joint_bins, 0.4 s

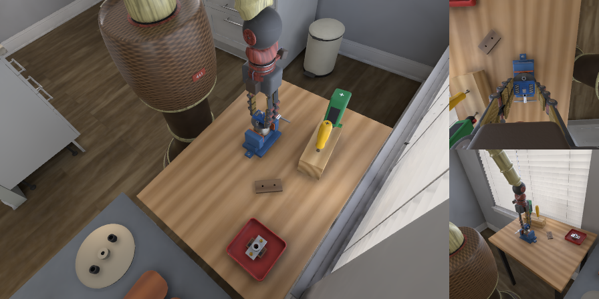R joints 2 18 42 98 0 23 85, 511 -17 140, -1 0 -100, -100 -6 1, 49. Torso joints 365. Camera 840 -403 737, -46 31 -83, 71 70 -13

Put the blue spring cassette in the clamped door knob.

128 129 129 127 128 126 128 84 128
